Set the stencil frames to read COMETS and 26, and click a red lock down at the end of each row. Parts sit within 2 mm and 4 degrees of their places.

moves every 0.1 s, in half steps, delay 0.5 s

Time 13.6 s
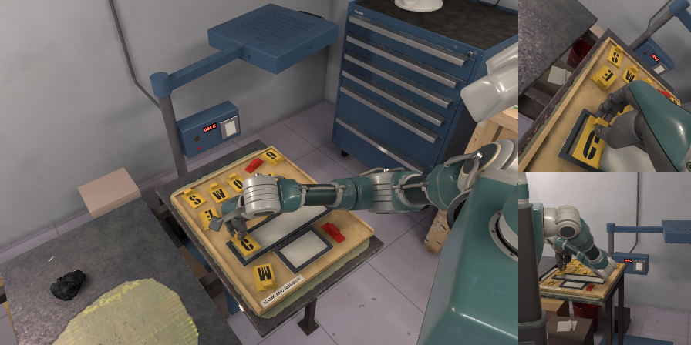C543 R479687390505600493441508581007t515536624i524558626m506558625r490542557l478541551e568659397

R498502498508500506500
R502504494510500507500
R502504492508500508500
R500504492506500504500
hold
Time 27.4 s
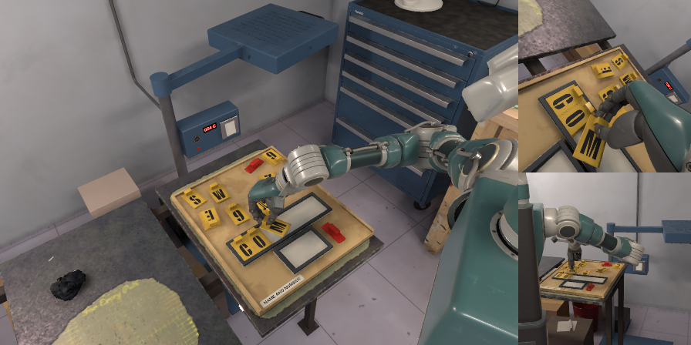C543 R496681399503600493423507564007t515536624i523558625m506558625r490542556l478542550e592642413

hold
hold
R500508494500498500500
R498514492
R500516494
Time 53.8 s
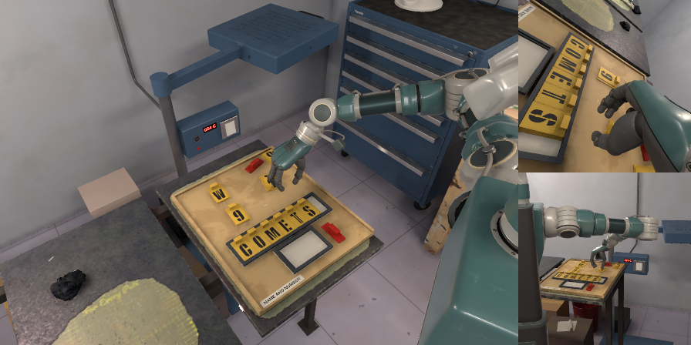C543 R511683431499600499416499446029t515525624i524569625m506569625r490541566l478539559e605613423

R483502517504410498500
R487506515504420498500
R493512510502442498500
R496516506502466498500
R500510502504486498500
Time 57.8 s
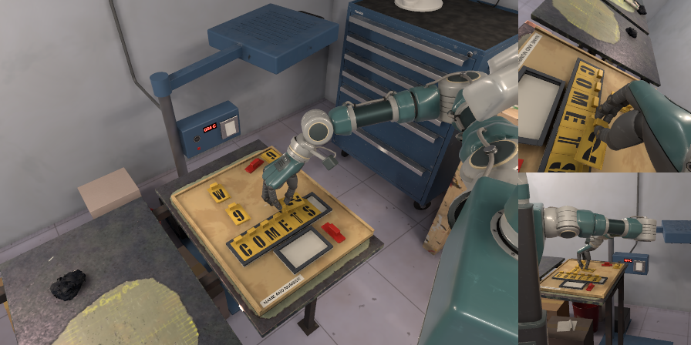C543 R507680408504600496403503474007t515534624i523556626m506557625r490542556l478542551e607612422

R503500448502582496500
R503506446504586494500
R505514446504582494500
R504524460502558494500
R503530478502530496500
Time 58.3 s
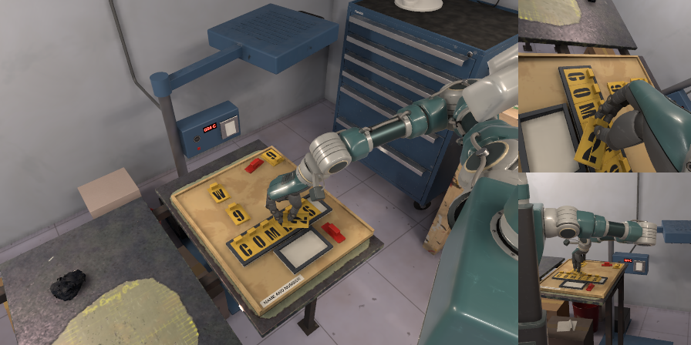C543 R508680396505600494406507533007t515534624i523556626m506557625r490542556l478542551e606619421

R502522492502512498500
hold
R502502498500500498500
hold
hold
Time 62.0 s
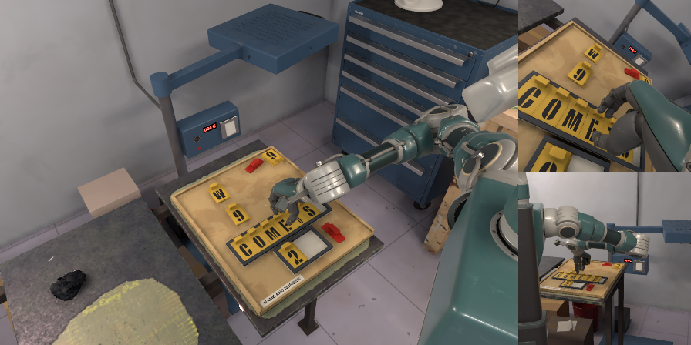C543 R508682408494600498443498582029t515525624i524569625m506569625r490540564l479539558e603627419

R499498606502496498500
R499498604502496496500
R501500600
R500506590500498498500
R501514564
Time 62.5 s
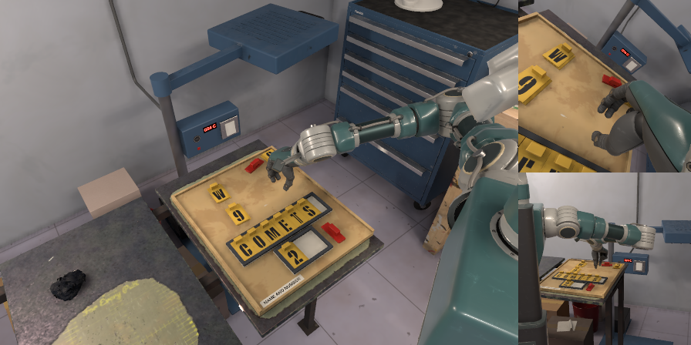C543 R507683434497600499440499580029t515525624i524569625m506569625r490540566l479539559e606620421

R500518536502498500500
R501512512
hold
hold
R502508498t500502500i500498500m500498500
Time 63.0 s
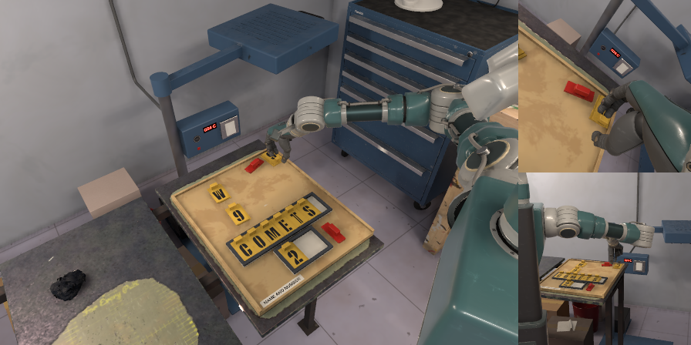C543 R507684464500600498438501578029t515525624i524569625m506569625r490540566l479539559e601620422

R502520498502502498500t500504500i500496500m500496500
R502522498t500504500i500496500m500496500
R500518498t500504500i500496500m500495500
R500510498t500504500i500496500m500495500
R500506496i500496500m500495500
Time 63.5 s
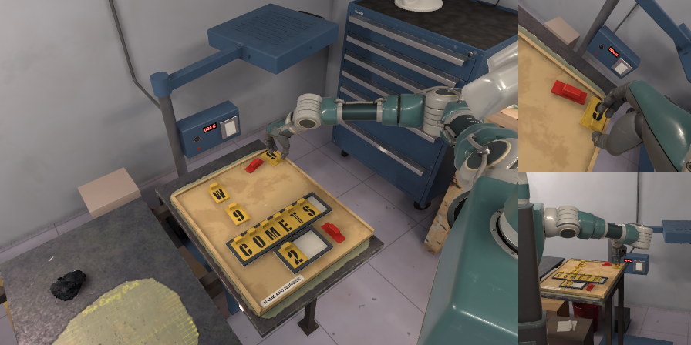C543 R507686467500600499437501578029t515525624i524569625m506569625r490540566l479539559e600621422

Rt500503500i500496500m500495500
Rt500503500i500495500m500495500
Rt500504500i500495500m500495500
R502494498t500504500i500495500m501500500
R502482498t500502499i500499499m500499499
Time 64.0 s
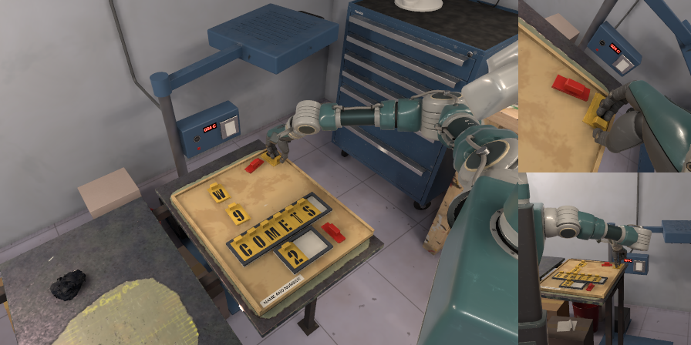C543 R507691468501600500438501578018t515530624i524563625m506563625r490540566l479539559e599623421

R502468494500496500500t500509497i499497498m500495497r500500498l500501499
R503452474500474500500t501515495i498494497m499491496r500500497l501500497
R506444450498446500500t502516494i498492497l501500497
R511458431498424500500r500500497l501500497
R510480421496414500500r500500497l500500497
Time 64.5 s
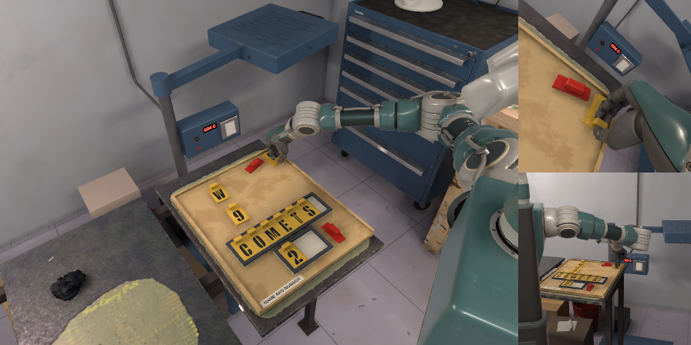C543 R507691468501600500438501578010t515533625i524557626m507558626r490540566l479539559e599623421

R510494419496408500500t501515495r500500497
R510498419496406500500r500500497l500500498
R510498415496406500500
R510498413494404500500r500501497l500501498
R510498413494402502500
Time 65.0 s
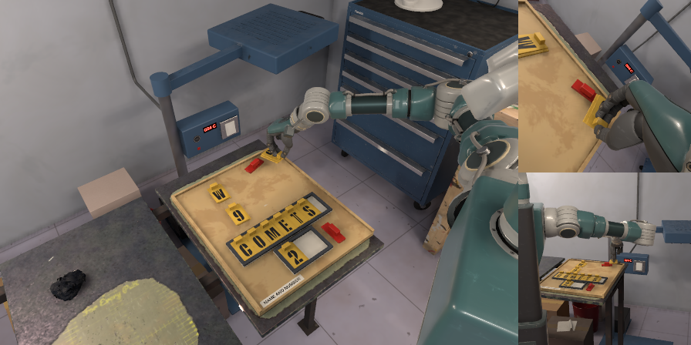C543 R508681459501600499415501553007t515535624i523558625m506557625r490540563l479539556e606616422

R510500413492402502500e462526504
R512500411492402500500r499501499l500501499e452526504
R512500413494402500500
R512500413494402502500
R512500413492402502500m500492496r500501499l500501499
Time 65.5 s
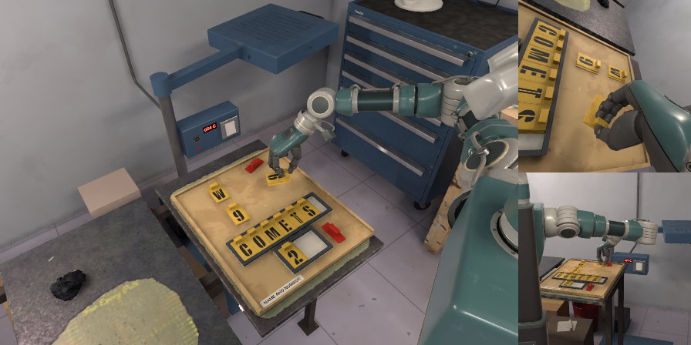C543 R511680438503600498404502471007t515535624i523558625m506557625r490540558l479539553e607615421

R512500413492402502500
R510500415494404502500
R510506419494408502500e436522493
R510514425494416502500
R507522446496440502500
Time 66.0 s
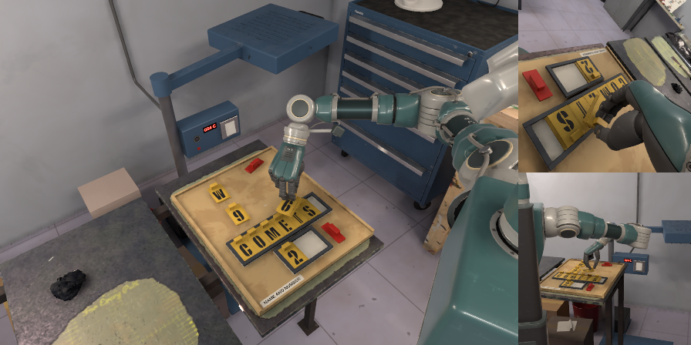C543 R514680416503600496463497407007t515535624i523558625m506557625r490542557l478541551e596622422

R505526470496468500500
R501520488498488500500
hold
R502500496
R502498496500500498500
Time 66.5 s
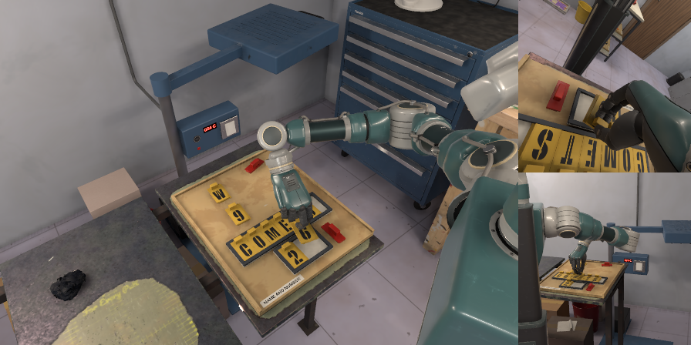C543 R517682395505600493545492411007t515535624i523557625m507557625r490542556l478542551e580629420

hold
hold
R500508498494496500500
R500518498490492498500e490502498
R500518498492494498500e488494503
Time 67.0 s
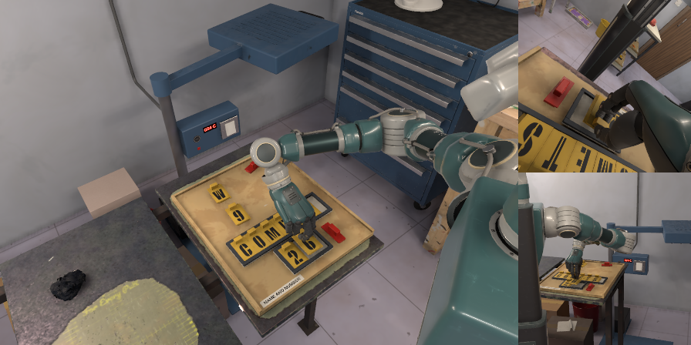C543 R518686391505600493558491419007t515535624i523557625m507557625r490542556l478542551e577632419

R498512500e494490504
hold
R500502500504500502500
R500502498508500506500
R500502494510500507500
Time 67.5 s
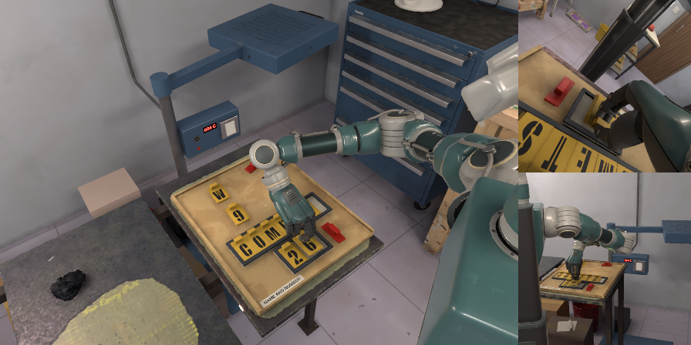C543 R518688391507599488561486422007t515535624i523557625m507557625r490542556l478542551e575632419

R500502492508500508500
R498504492506500504500
hold
R500500496
hold
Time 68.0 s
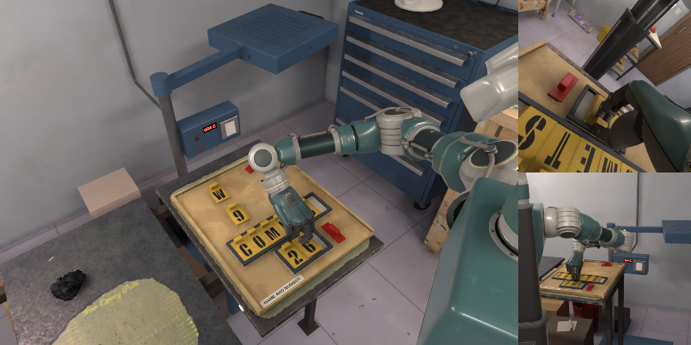C543 R517690391505599490561489422007t515535624i523558625m507557625r490542556l478542551e575631419

hold
Rt500508498i500496499m499496498
R500502496t500501500i500500501m500499500
Rt500499500i500501500m500501500
Rt500498500i499502500m500502500
Rt500498500i500502499m500502500
R502498498t499497500i500503500m500503500
R502482498t499489500i500508500m500510500r500500503l500499503
R506466500500508500500t499487500i500509500m500510500r500499504
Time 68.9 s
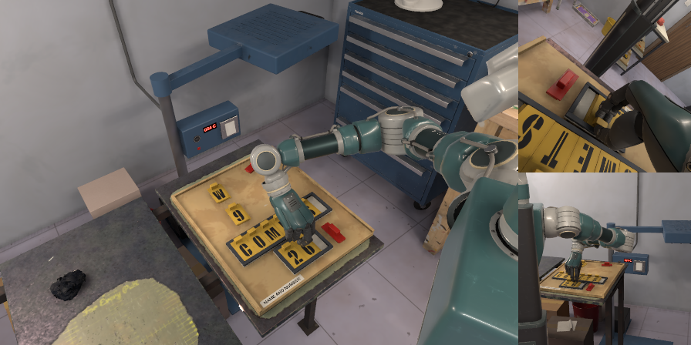C543 R517690390502600495562494421009t516534624i524558626m507557625r490542556l478542551e576631419

R522460503502542500500t500493500m500508500r500497504l501498506
R540466508504578498500r500499505l501499503
R553480511506598498500i501502500
R555492513504604498500r500500504l500500502
R553498511504604500500r500500502
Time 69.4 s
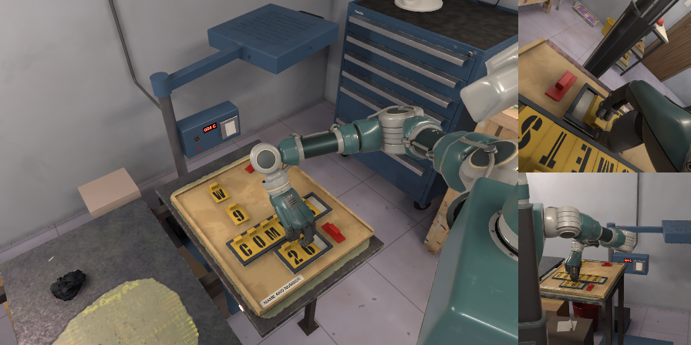C543 R517688390502600495561494421022t515527624i523565625m507565625r490542558l478541552e576631419

R551500512504604500500r500500502
R549500510504600500500l500500502
R545504510502592502500r500500501
R534510508502568502500
R522512505502544502500l501500501
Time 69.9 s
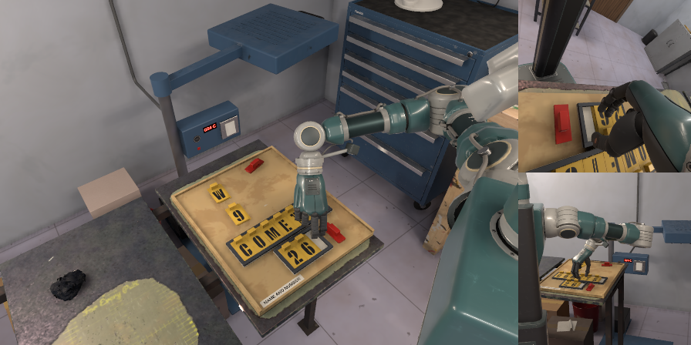C543 R530682394501600498480498402032t515523624i524571625m507571625r490540564l478540557e609615421

R510508500500522502500
hold
hold
R500500498
hold
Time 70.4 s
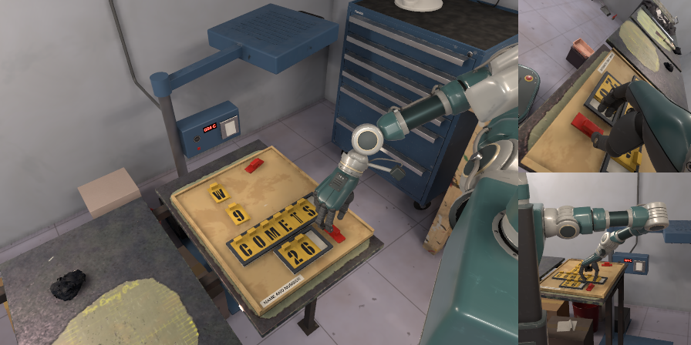C543 R539684397500600500423500437033t515523624i524571625m507571625r490540566l478539559e625595416

R500502496t500501500i500498500m500497500
R500512496t500503500i500496500m500495500
R500522498500500498500
R500526498t500503500i500496500m500495500
R500522496t500503500i500496500m500495500
R500514496i500496500m500495500
R500506498t500503500i500496500m500495500
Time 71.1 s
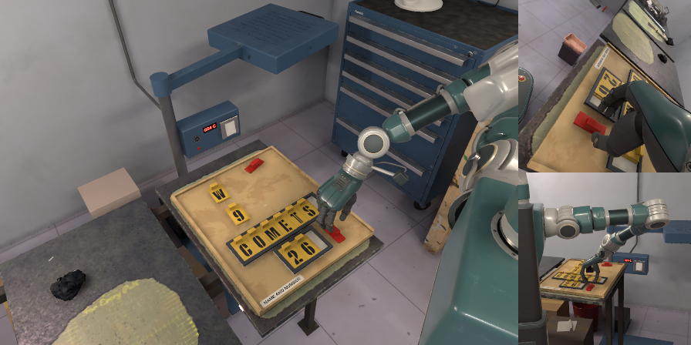C543 R540685397500600500419499441032t515523624i524570625m507570625r490540566l479539560e626592416

R500502498i500496500m500495500
Rt500503500i500496500m500495500
Rt499503500i500496500m500495500
R500496496t499503500i500495500m500495500
R500486496t500499500i499495500m500500499
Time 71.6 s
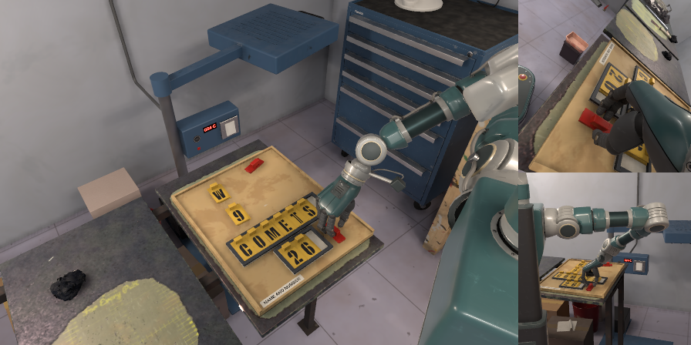C543 R540690397500600499419500441020t515528624i524564625m507562625r490540566l479539560e625596416

R496472496i499495500
R484454491498500498500t500506499i499499499m499496498
R469444482496500496500t501514497i499497498m499493498r500500498l500500498
R449466473492500494500t502519495i499495497m499491497r500500497
R438498467490500493500t502518494i499493497m499491496l501500497
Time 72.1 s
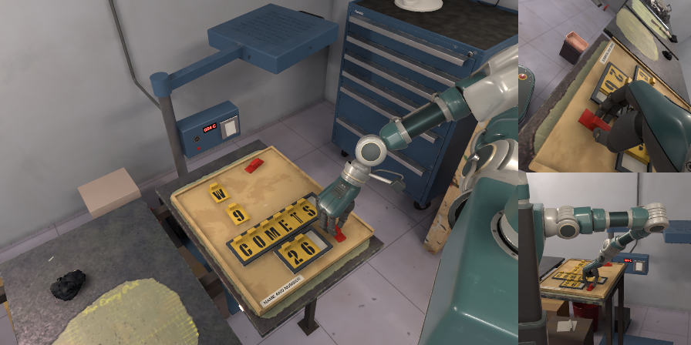C543 R540690397500600499419500441012t515530624i524557626m507555626r490540566l479539560e625595416

R455520476i499492497m499490495r500500497
R479524489498500498500r500500497l501500498
R498516494t501517495l500500498
Rr500500497l500500498
hold
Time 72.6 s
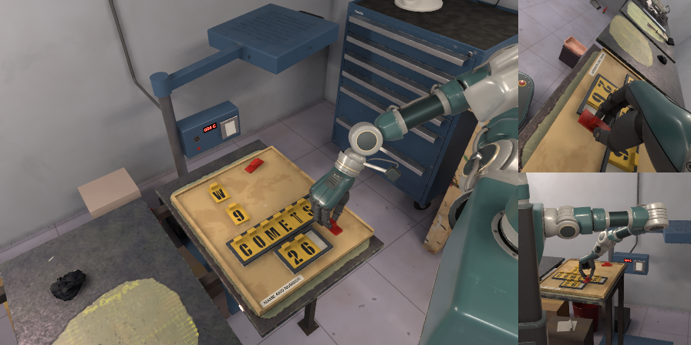C543 R532681393504600495419500441009t515531624i524556625m506555625r490540564l479540558e621602418

Rr500501497l500501498
R498500498
R496504494502490504500
R493510488504480506500r499501498l500501498e488508505
R496512490502484504500
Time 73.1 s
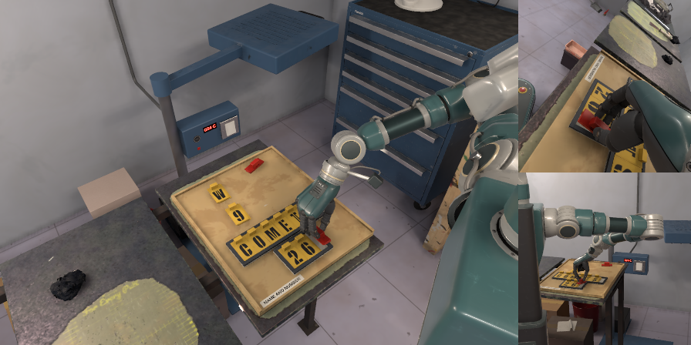C543 R528685391505600493419500441009t515531624i524556625m506554625r490540560l479540555e618607419

R498510496
R502506500502498500500i498493498r500502499
R502502502504500502500
R502502500504500504500
R502504496506500506500
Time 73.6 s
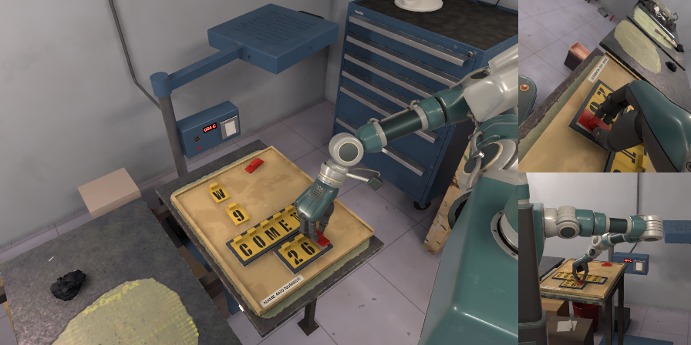C543 R527687390503600495425499434009t515531624i524556625m506554625r490541557l478541552e617608419

R502506494508500506500
R502508494508500506500
R502504494506500504500
hold
Rt500517494
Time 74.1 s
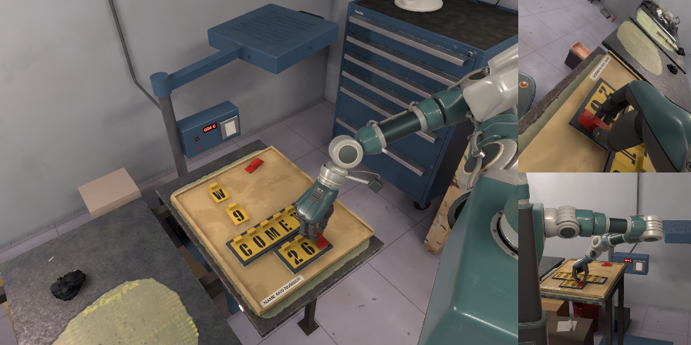C543 R527688390501600497425499433009t515531624i524556625m506554625r490543556l478541551e617608419

hold
Rt500523492i498490496m500488494r500500501
R502502498t503538482i496482492m499481489r500499501l500500501
R502504498t506550469i495475487m498474483
R502508498t507550468i496475486
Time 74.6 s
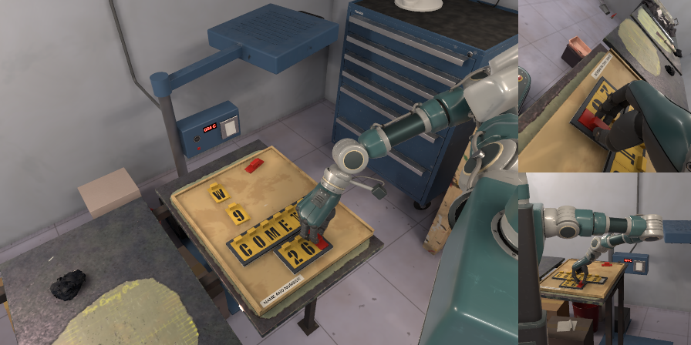C543 R527689390498600502425500433009t515531624i524556625m506554625r490543556l478541551e618608419

R500510498t507550468i497474486m497473483r500501499l500500499
R500514498
R500518498
R500524498
R500528498t508551467m497474483
